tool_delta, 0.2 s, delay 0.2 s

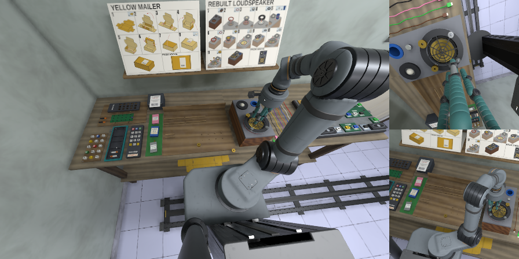R 340 568 421, 1 100 0, 53 -1 -85, 33. Base. Camera 1614, 0 85 53, 100 0 0

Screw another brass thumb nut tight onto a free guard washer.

R431518519500499410500 B500500500
